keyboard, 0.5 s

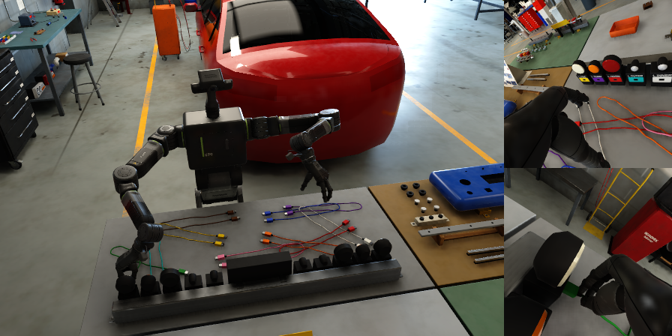R -496 1136 984, 1 99 -12, -99 -1 -14, 0, tips 10 38 125, 23 52 126, 6 51 126, -10 41 62, -21 40 56. L 227 974 1282, -9 99 -10, -76 0 65, 96, tips 15 12 123, 24 -105 124, 6 -106 125, -10 -40 66, -21 -39 60. Base. Camera 1191, -2 55 84, 100 3 0

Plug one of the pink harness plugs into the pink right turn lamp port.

R> a2 f1 w5 thumb -1 -3 2 index 1 2 1 middle 0 3 1 ring 0 0 1 little 0 -1 1 L> f1 s2 B 0 0 0.1
